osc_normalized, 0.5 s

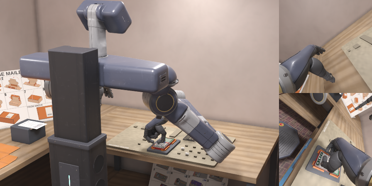R 370 -64 35, 5 -13 -99, 6 99 -13, 6, tips 18 32 106, 18 62 108, 7 44 74, -10 41 66, -21 39 60. L 467 251 161, 26 0 -97, -97 0 -26, 96, tips 15 12 123, 21 -106 124, 4 -106 125, -13 -107 122, -28 -104 102. Base. Camera -1191 -782 760, 86 44 -28, 45 -89 -2

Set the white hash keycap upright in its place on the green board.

[-0.022, -0.547, 0.068, 0.178, 0.050, -0.012, 0.89, 0.000, 0.000, 0.000, 0.000, 0.000, 0.000, 0.000, 0.000, 0.000, 0.000, 0.000, 0.000, 0.000, 0.000, 0.000, -0.002, -0.003, 0.002, 0.000, 0.000, 0.000, -1.00, 0.000, 0.000, 0.000, 0.000, 0.000, 0.000, 0.000, 0.000, 0.000, 0.000, 0.000, 0.000, 0.000, 0.000, 0.000, 0.000, 0.000, 0.000]
